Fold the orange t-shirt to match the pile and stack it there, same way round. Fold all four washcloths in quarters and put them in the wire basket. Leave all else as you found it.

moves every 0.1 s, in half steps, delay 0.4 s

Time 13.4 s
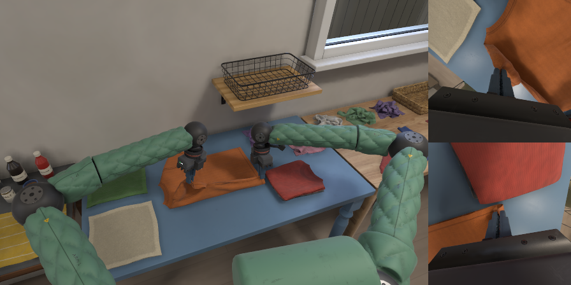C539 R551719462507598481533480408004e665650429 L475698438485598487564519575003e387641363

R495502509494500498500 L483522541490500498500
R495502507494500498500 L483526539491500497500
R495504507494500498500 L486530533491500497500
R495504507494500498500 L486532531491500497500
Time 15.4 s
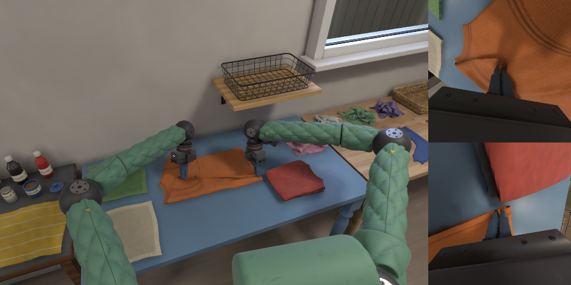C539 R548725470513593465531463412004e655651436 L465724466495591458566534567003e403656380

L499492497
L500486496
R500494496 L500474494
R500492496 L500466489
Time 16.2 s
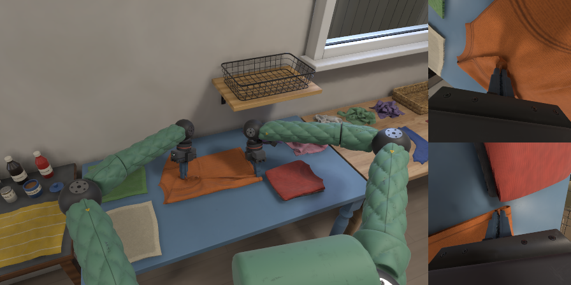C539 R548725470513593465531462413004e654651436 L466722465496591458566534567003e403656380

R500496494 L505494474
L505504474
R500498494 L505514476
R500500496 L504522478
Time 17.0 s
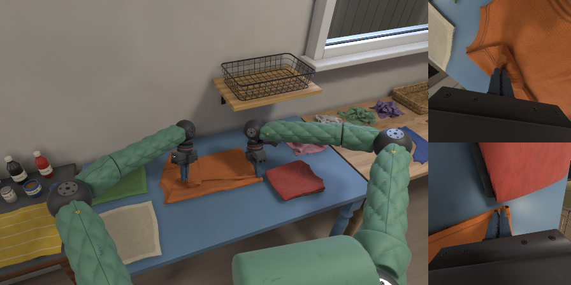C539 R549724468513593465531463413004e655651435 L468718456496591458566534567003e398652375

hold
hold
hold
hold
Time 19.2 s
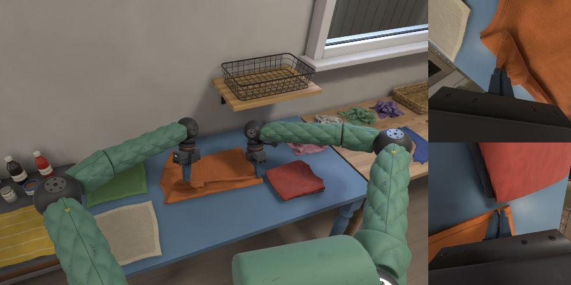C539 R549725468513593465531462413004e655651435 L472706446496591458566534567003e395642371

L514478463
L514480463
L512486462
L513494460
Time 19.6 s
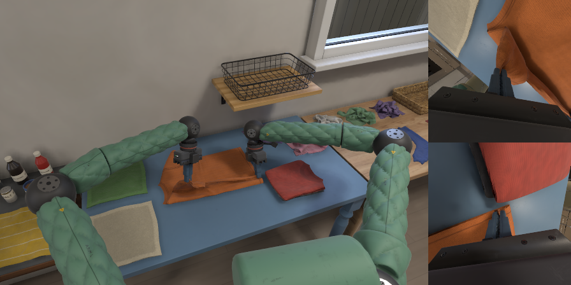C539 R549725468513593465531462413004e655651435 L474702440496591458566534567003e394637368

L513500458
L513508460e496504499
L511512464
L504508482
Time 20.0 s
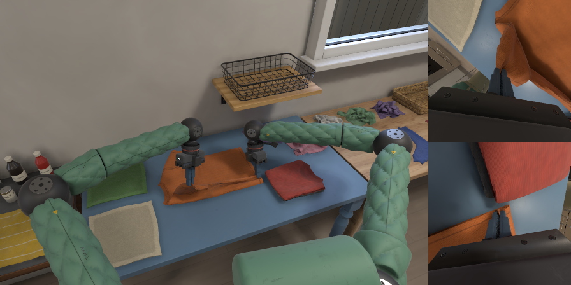C539 R549725468513593465531462413004e655651435 L477699432496591458566534567003e392635365

L497500501
hold
L497496501
hold
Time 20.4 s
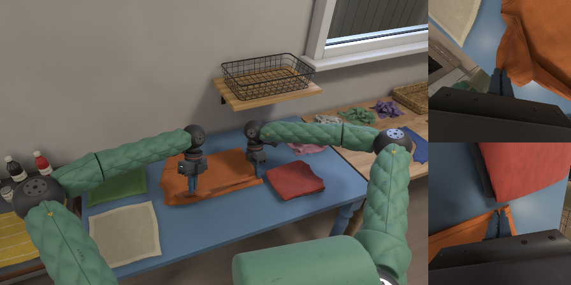C539 R549725468513593465531462413004e655651435 L480701425496591458566534567003e390635363

hold
L492494516
L487492536
L485494541
L484500537
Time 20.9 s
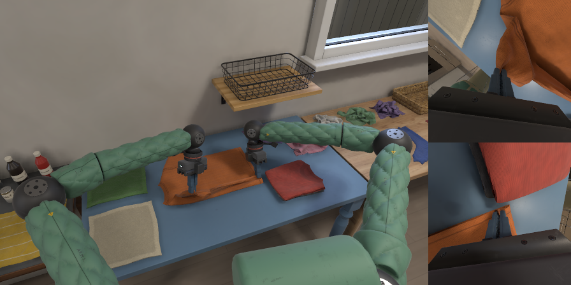C539 R549725468513593465531462413004e655651435 L479701426496591458566534567003e390635363

L485504535
L486508533
L486514533e519514522
L484518530
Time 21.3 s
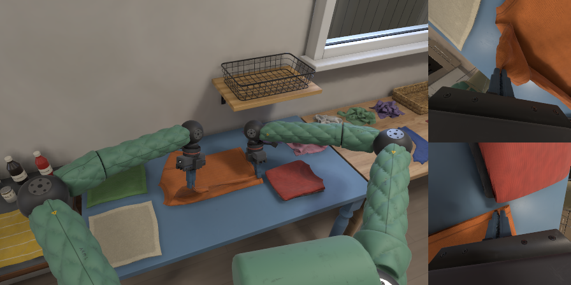C539 R549725468513593465531462413004e655651435 L477700432496591458566534567003e391636365

L487518529
L488518527
L488520526
L486522525
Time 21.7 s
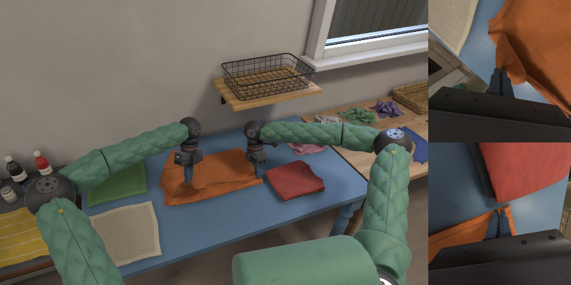C539 R549725468513593465531463413004e655651435 L474702440496591458566534567003e394638368

L487526523
L490528520
L492528516
L493526512
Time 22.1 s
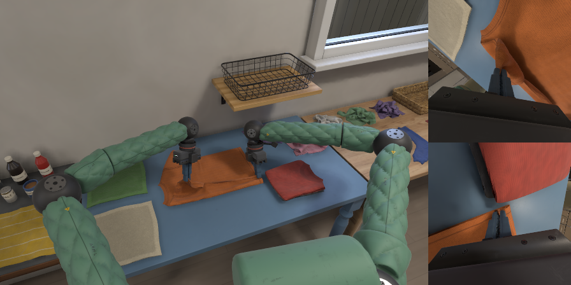C539 R549725468513593465531462413004e655651435 L472706446496591458566534567003e396641371

L495524509
L495522507e515516516
L496518505
L497516503
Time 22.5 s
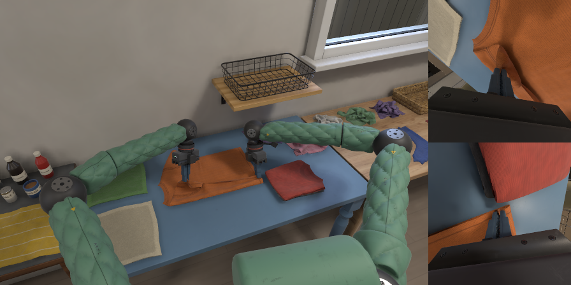C539 R549725468513593465531462413004e655651435 L470713452496591458566534567003e398645373

L497516501
L496512500
L498508499
L498506499
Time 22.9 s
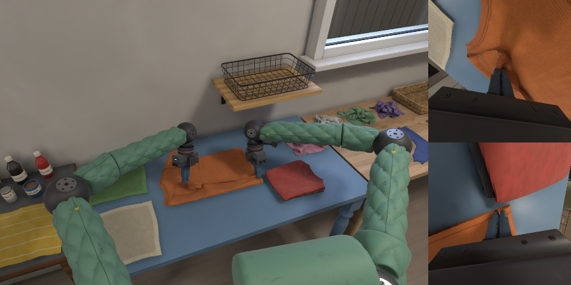C539 R549725468513593465531463413004e655651435 L469719454496591458566534567003e399647375

L499504497
L499502497
hold
hold
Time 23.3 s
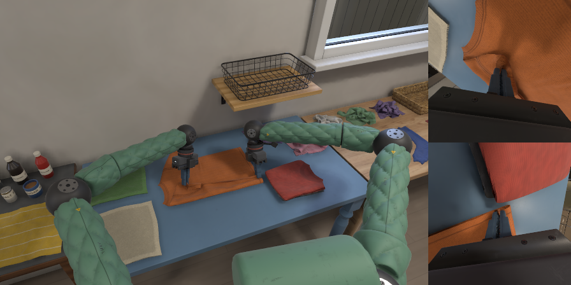C539 R549725468513593465531462413004e655651435 L468722455496591458566534567003e399649375

hold
hold
R498496499500500500510 L499498497500500500510
hold
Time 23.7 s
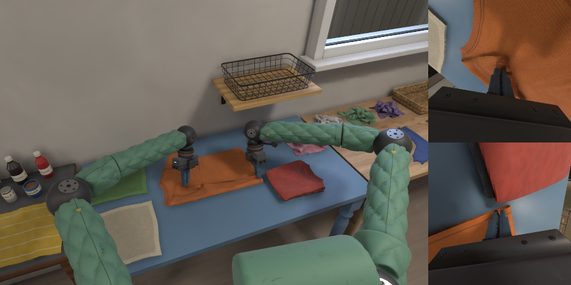C539 R549725468513593465531462413004e655651435 L468723455496591458566534567003e399650375

R497496503 L498496499
R496496505500500500508 L497496501500500500509
R495496507 L497496503
R495496507500500500503 L496498505500500500503
R494496511 L493496512
R495496513500500500503 L493492519500500500503
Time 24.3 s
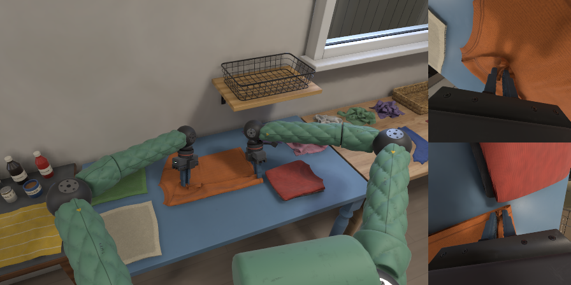C539 R549725469513593465531462413014e655651436 L468723455496591458566534567013e399650375

R494494517 L492488527
R492492516 L490486533
R492492516504498500500 L487482534504504500500
R493490514508500501504 L486480531507508498504e523502517
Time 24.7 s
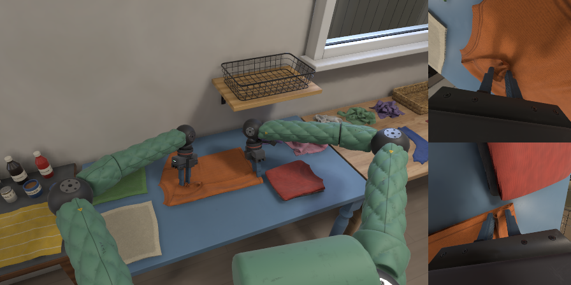C539 R548725471513593464531462413025e653651436 L467723457496591458566534567025e400650376

R494488511511500504500e490494505 L490478528514512497500e515496510
R497488509513500505500 L491476524518516496500
R495488509515500506500 L491472524521520495500
R494488511517500506500 L490472526521522495503
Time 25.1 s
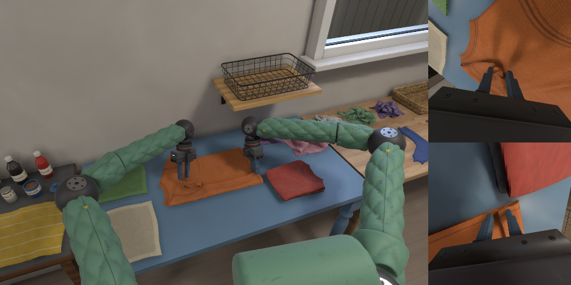C539 R546724475512593464531462413028e651651438 L466721463496591458566534567028e403650379

R494488511517500506500 L490472526519520494500
R495486509515500506503 L491472524519520494500
R497488509515500506500 L491478524521522495500
R496490511517500506500 L490482526521524495500
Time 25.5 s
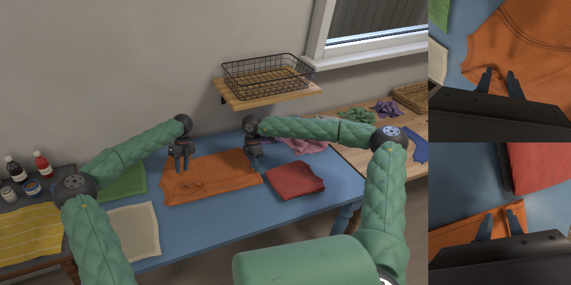C539 R545722478510596474533472410032e652649437 L463716470494595470575524562032e402647378

R494492511519500507500 L491484529518526496500e503506503
R493492512519500507500 L491486531520528497500e501506503
R494492511517498506500 L490490526518526496500e497512501
R495492509515500506500 L490492522516524497500
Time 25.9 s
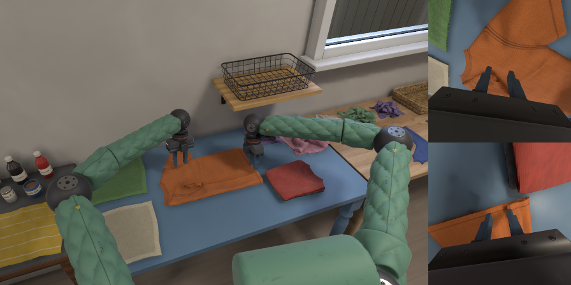C539 R544720480506599484534483407032e655649435 L462712476495598483584514553035e400646375

R495492509513500505500 L492494516513520499500
R497494507509500503500 L497494514510516497500
R497494503507500503500 L498494510507510498500
R497496501 L498496506504506500500
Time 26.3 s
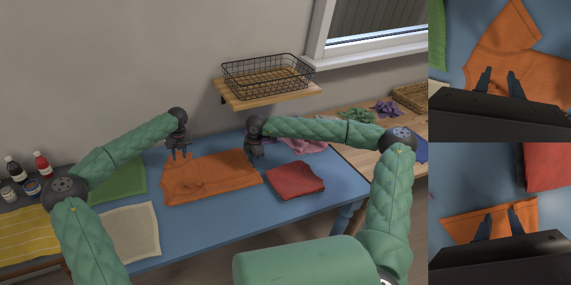C539 R543719484501600498535498406035e658648433 L460709483496600500594504535035e398645373

hold
hold
hold
L499496497
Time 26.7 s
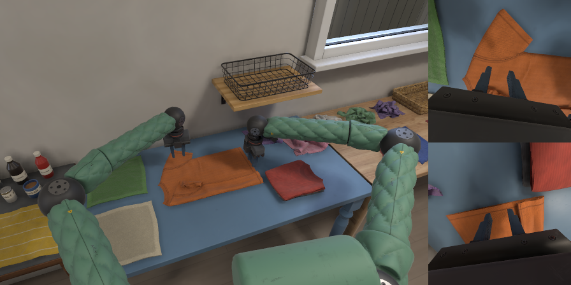C539 R543719485498600505534506406035e660648433 L459708486498600507597500524035e396646372

R499494497e487502506 Le509512510
Re488506504 Le509516510
Re490514505 L499496497e512520509
Re490522505 L499494497e512524509
Re490524505 Le512528509
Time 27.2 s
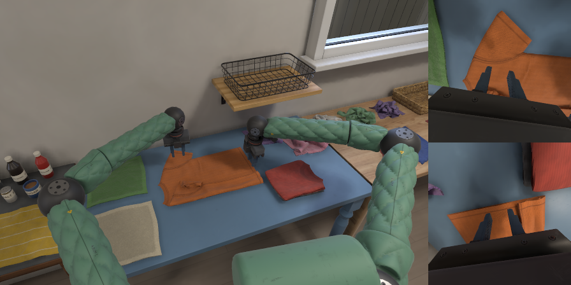C539 R542719486498600506534507406035e660649433 L459708487498600508598500522035e396646372

Re490526505 Le512530509
Re490528503 Le514530509
Re490530503 Le514530507
Re490532503 Le514532507
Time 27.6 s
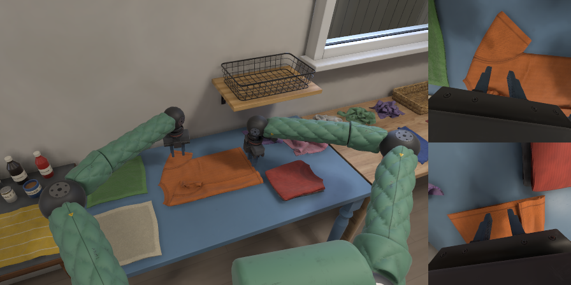C539 R542719486498600506534507406035e660650432 L459708487498600508597500522035e396648372

Re488532504 Le514534509
Re488532504 Le514534509
Re488530504 Le514532509
Re488530504 Le514532509
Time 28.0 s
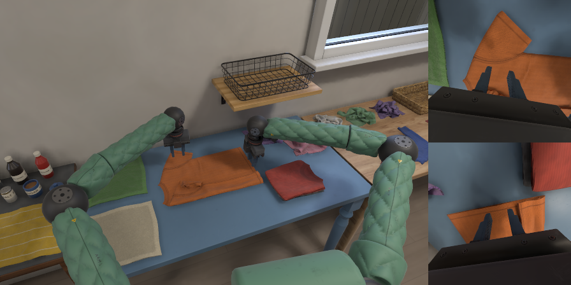C539 R542719486498600506534507406035e660655431 L459708487498600508597500522035e397652371

Re488528504 Le514532509
Re488528504 L499498497e515530510
Re488524504 L499498497e514526509
R501498498e490520505 Le514524509
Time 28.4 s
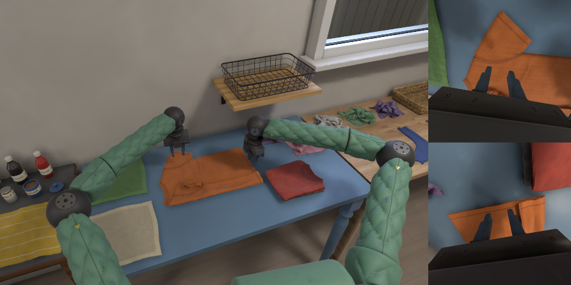C539 R542719486498600506534507406035e660661431 L459708487498600508598500522035e398657371

Re490512505
hold
hold
hold
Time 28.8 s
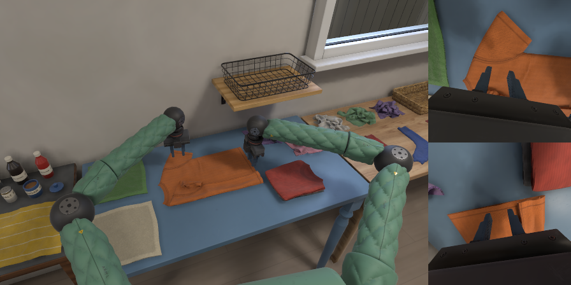C539 R542718486497600506534507406035e659666430 L459708487498600508597500522035e399661371

L499500497
R499498497
hold
hold
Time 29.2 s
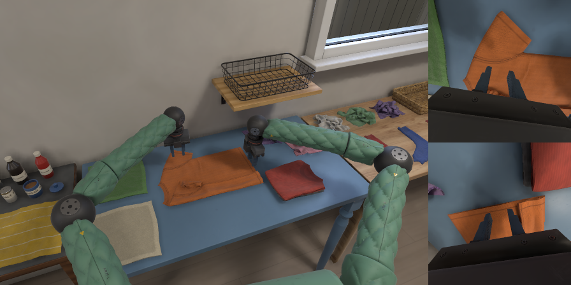C539 R543718486498600506534507406035e659666430 L459708487498600508597500522035e400662371

R498498499 L498498499500504500500
R497500501 L497498501500508500500
R497500503 L498498506500512500500
R496502505 L497500509500518500500
R495502509 L495500513500524500500
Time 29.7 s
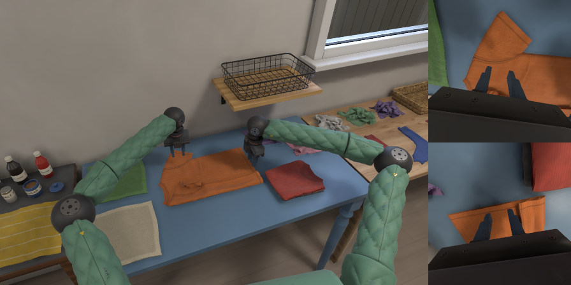C539 R542719486498600506534507406035e659667430 L459708487498600508598500522035e399662371

R493504512 L492502516497528501500
R493504514 L493502519497532501500
R493506514 L493504519497536501500e525518524
R494506517 L493504519499538502500
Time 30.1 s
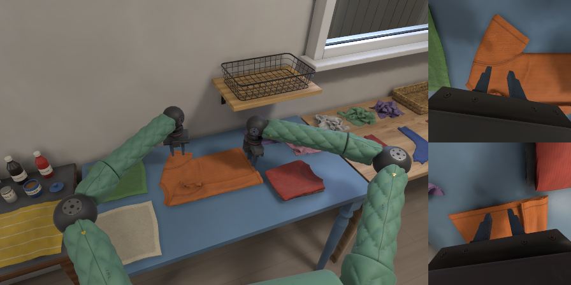C539 R542719487498600506534507406035e658667430 L458708489499600508599500513035e400663372

R494504517 L493504519499538502500
R491502518 L493506519497538501500
R490502520 L493506519497538501500
R490500520 L492504516497538501500
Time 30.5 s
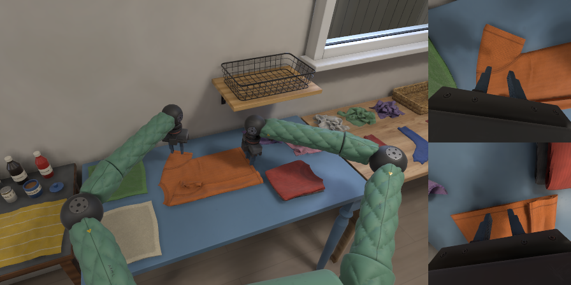C539 R541721490498600506534507406035e656667432 L457710493500600506599501489035e403666375

R491498518 L492506516499538502500e528518523
R491498518 L494508515500538500500e529518526
R491500518498500499500 L494506515497536501500e531522524
R490500520 L493508514497536501500e533524527
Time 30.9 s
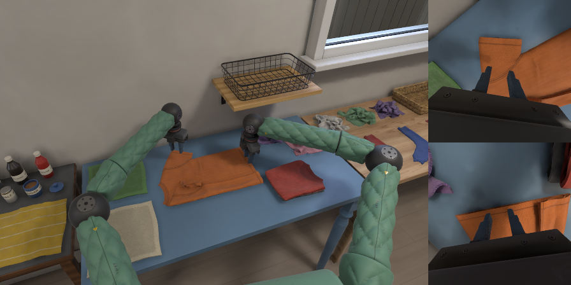C539 R539723495498600506534507406035e653668433 L455712498501600504591501459035e406669378

R490500522498500499500 L493508514499538502500e531522526
R490498520 L493508512499538502500e530522524
R490496520498500499500 L496508511497536501500e533520525
R490498520 L496510511497536501500
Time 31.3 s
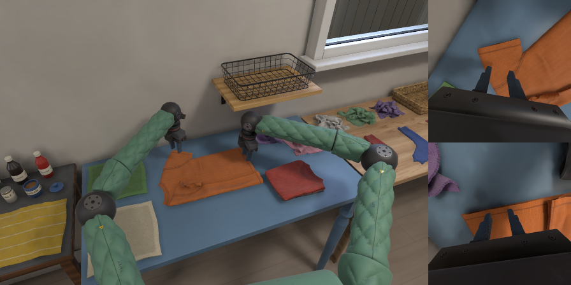C539 R537723500498600505534506406035e650668435 L454714502501600502576501435035e410671381

R488498521499500497500 L493510512497532501500
R490498522499500497500 L494510511500520500500
R490498522498500499500 L494510511502512501500
R490498522 L495510509502510501500
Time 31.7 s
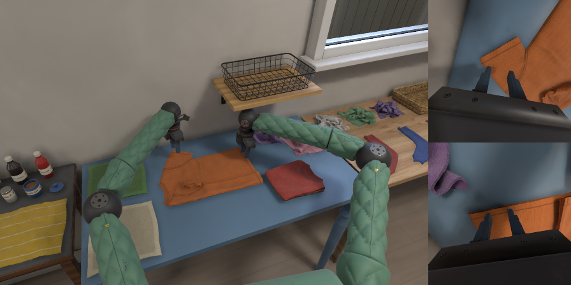C539 R535723505498600504534504406035e646668437 L453716505501600500555500417035e413673384

R488498521498500499500 L497512509500508500500
R490496520 L495512507500508500500
R491496518 L496512505500508500500
R493496514500500500500 L497510503500506500500
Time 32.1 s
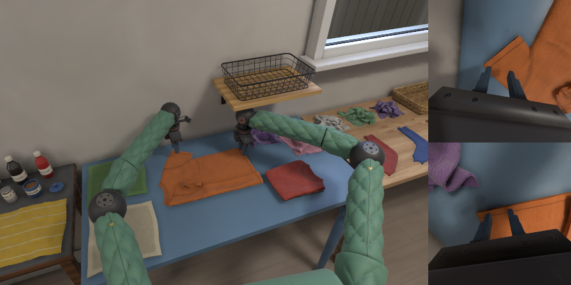C539 R533724510499600502534502406035e641668439 L452719508500600500542500409035e416675386

R493496512 L499506504500504500500
R494496511498500499500 L499504502502504501500
R495496507 L498502499
R497496503 L496502499500502500500
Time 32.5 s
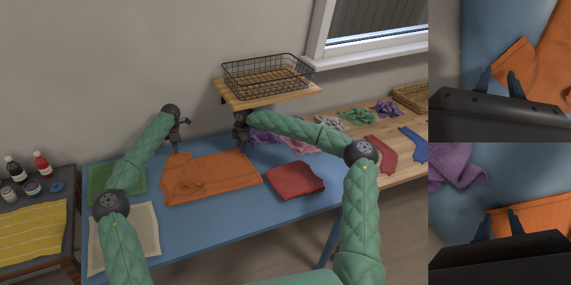C539 R531724515499600501534501406035e636669441 L451722510500600500537500407035e418677387

hold
hold
hold
hold
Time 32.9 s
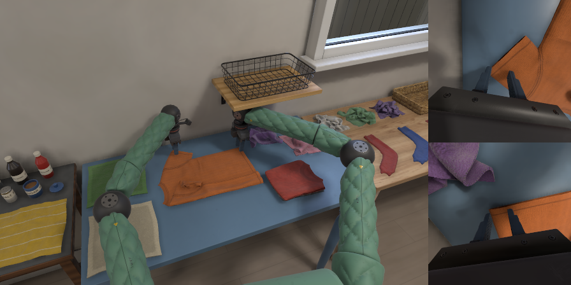C539 R530724517500600500534500406035e633669442 L451724511500600500534500406035e418678388

hold
hold
L500496496
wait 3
R501498498 L497500497
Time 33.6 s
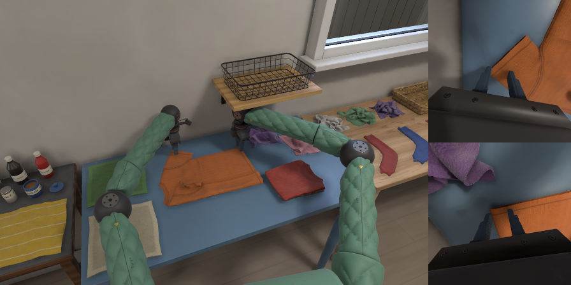C539 R530724517500600500534500406035e633669442 L451724511500600500534500406035e419679388

R501504498 L494506493
R501510498 L491510490
R499512497 L491512490
R501510498 L492510493
R501506498 L495506496
R501504498500500500497 L499504497501500498497
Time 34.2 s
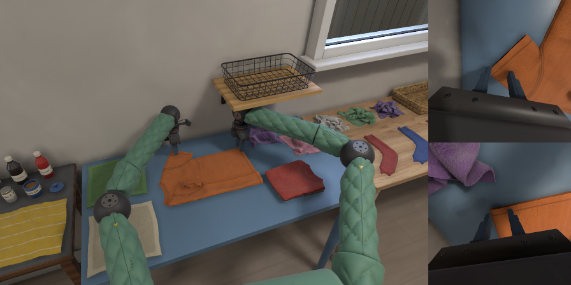C539 R530724518500600500534500406035e633669442 L450724511500600500534500406035e418679388

R499504497 L499504497
L499504497500500500500
R498502499503500499496
hold
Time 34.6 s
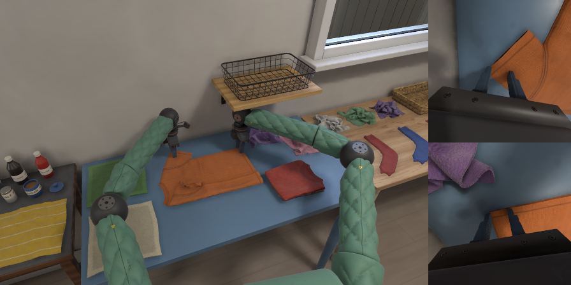C539 R531728518500600500534500406035e634671442 L449727510500600500534500406035e416680387

R499504497500500500503 L500504496
R501504496500500500497 L500504494500500500495
R502502494 L500504494
R501502492500500500490 L503504493500500500495
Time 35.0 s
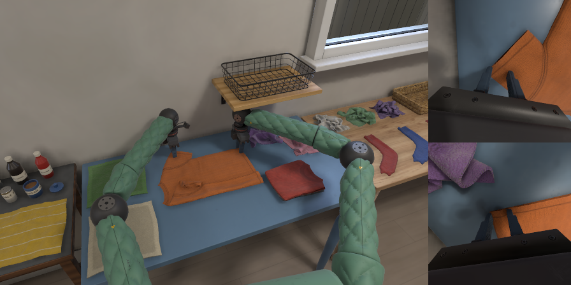C539 R531728517500600500534500406031e633671443 L449728510500600500534500406032e416681387

R501502492 L503504493
R500502494502500501493 L501504492500500500495
R502502494 L501502492
R503502493500500500496 L501502492500500500494
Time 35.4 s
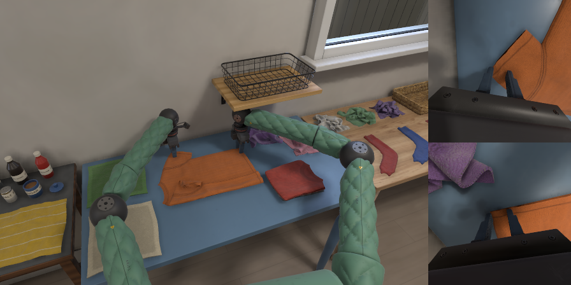C539 R531728517500600500534500406028e634671443 L449728510500600500534500406027e415681387

R503502491 L503504491
R503502493500500500494 L503504491500500500494
R503502493500500500494 L503502491498500499494
hold
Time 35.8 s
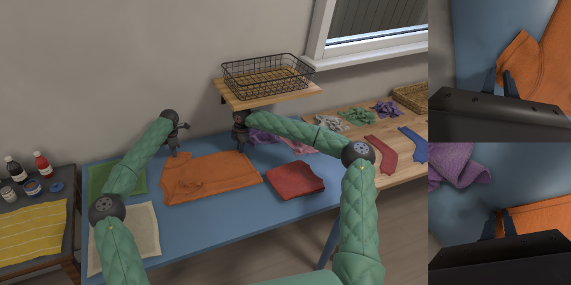C539 R531728516500600501534501406016e635671442 L449728509500600500534500406017e414681386

hold
R500502496 L500504496
hold
hold
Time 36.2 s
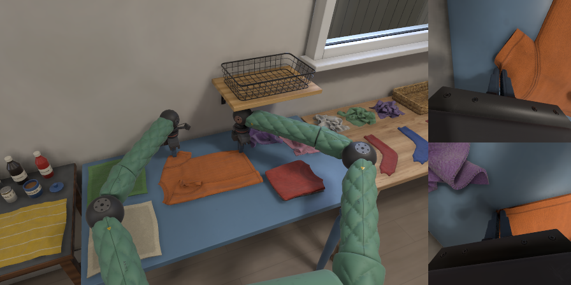C539 R531728515500600500534500406005e636671442 L450728507500600501534501406004e413681385

hold
R501500498 L501500498
R501500498502500501500 L501496496502500501500
R501496498504500501500 L500488496504500501500
R501492496504500501500 L500476496506500500500
R500488496506500502500 L501466492506500500500
R500484494507500503500 L502458490507500503500
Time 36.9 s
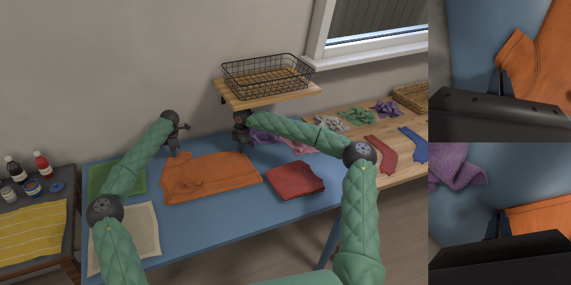C539 R532728515500600500534500406005e636671442 L450728507500600500534500406004e413681385

R501482492509500503500 L504452484509500503500
R501480492509500503500 L505448481511500504500
R502480490509500503500 L507448475511500504500e488476485
R502480488509500503500 L509450469511500504500
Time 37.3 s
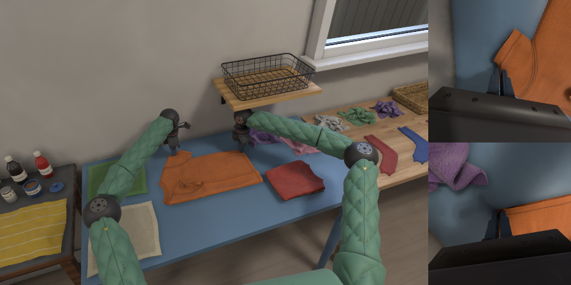C539 R532727515499600503534503406005e637671441 L450724507500600504534503406004e411679384

R506482485509500503500 L511452464511500504500
R504482484511500504500 L510456461512502502500
R504486484511500504500 L513462458512502502500
R504488482509500503500 L515466454513500505500
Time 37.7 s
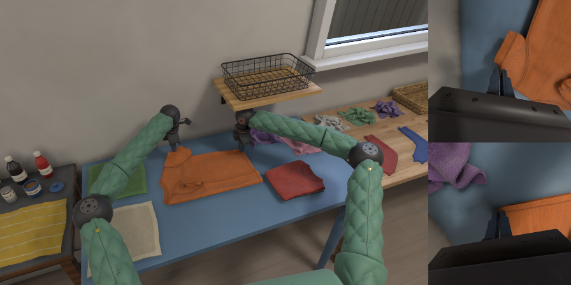C539 R532724513497599510534510407005e641670439 L451714503496599511534512407004e406673379

R505490481510500502500 L516470452511500504500
R508490479509500503500 L516476451512500502500e476490474
R507490481509500503500 L515484448512500502500
R505492481509500503500 L516488446511500504500
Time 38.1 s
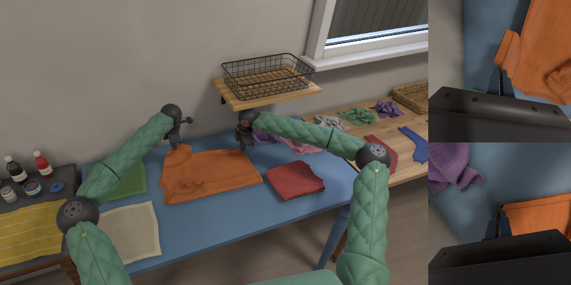C539 R533720510494598518534519408005e646669437 L454705495494598520533521408004e399668372

R505494481511500504500e513500494 L516494446511500504500
R508498479509500503500 L518500447511500504500
R506500479509500503500 L517506449511500504500
R505502481509500503500 L516512451511500504500
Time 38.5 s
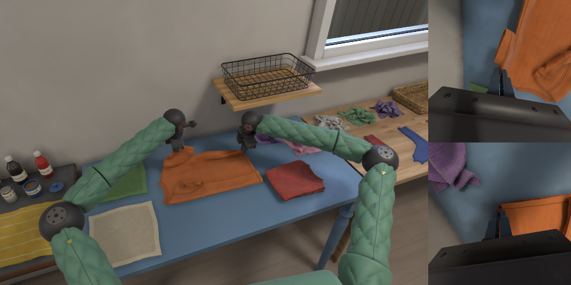C539 R535719507491597524533526409005e652669434 L457700485491595529532531410004e392664364

R504502482512500502500 L516516452512500502500e481508482
R504502482512500502500 L514520456512500502500
R506504483509500503500 L511524459511500504500
R505508487509500503500 L512532462511500504500
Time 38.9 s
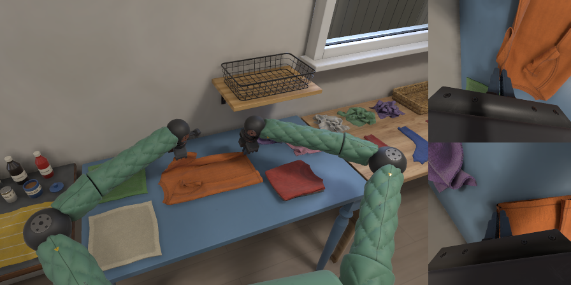C539 R536719503489594531532533411005e657669432 L461700474487592538531540414004e386663358

R502510488509500503500 L510534467511500504500
R502510488509500503500 L508536473511500504500
R503508491509502503500 L506534479509500503500
R501508492509500503500 L504534484509500503500e494518500
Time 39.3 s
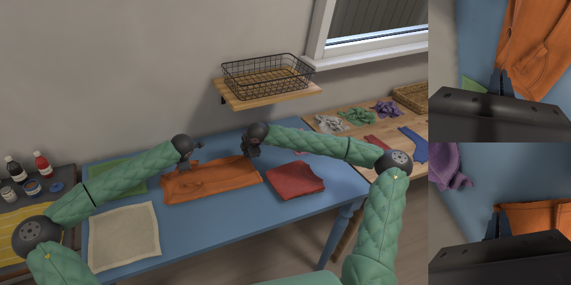C539 R537720499487591539532541414005e661671430 L464705465485588546530548418004e381664353

R500506496507500503500 L502528490507500503500
R500506496506500502500 L501524492507500503500
R499504497504500501500 L500518494506500500500
R501502498504500501500 L500514496504500501500
